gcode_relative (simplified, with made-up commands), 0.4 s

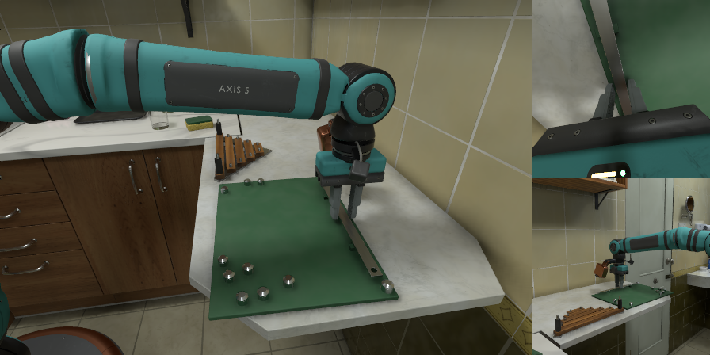R 777 -268 939, 0 0 -100, -90 43 0, 24. Camera 424 -580 1270, 44 75 -49, 85 -52 -3

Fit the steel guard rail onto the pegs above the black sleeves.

G91 G1 X-0.3 Y-0.4 Z14.4 A0.0 B0.0 C0.0 S0.2
